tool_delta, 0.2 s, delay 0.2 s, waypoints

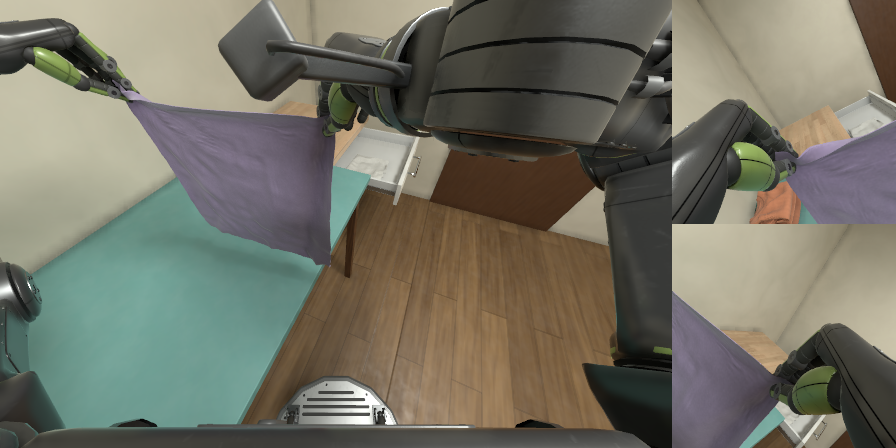R -9 128 288, -28 83 49, -17 -54 82, 0, tips 16 42 125, 21 53 126, 4 48 126, -12 47 122, -27 49 109. L -349 131 411, 34 83 44, -28 54 -80, 0, tips 13 -43 124, 21 -52 126, 3 -50 127, -13 -47 122, -28 -49 110. Base. Head 0 48. Camera 1363, 0 74 67, 100 0 0

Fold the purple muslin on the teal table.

R523483511500499502500t501519492i498487494m500495497r500500500l500500500 L484513507501503504500t503482493i499513495m501507496r500500500l500500500 B500500499 E502501
